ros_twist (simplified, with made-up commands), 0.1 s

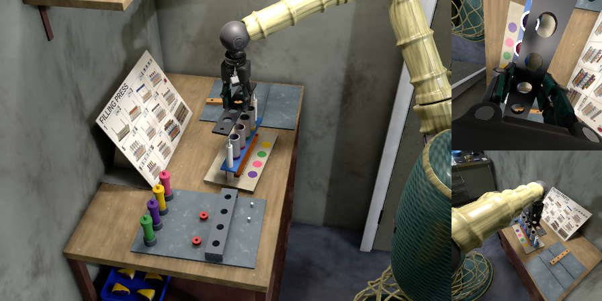R 717 -239 224, 0 0 -100, 100 -9 0, 51. Camera 405 997 1140, 21 -72 -66, -97 -25 -3

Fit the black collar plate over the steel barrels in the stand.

twist: {linear: {x: -0.055, y: 0.028, z: -0.041}, angular: {x: 0.00, y: 0.00, z: 0.00}}
gripper: {position: 0.044}
